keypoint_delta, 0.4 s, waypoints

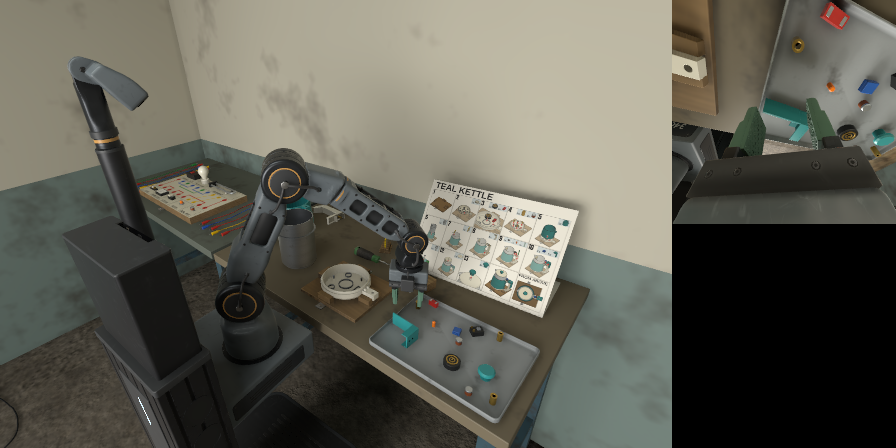R 154 651 779, 0 100 1, 97 0 -25, 52. Base. Camera 736, -3 47 88, 100 6 0

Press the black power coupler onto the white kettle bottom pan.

R578528361506501513494500482 B500500500
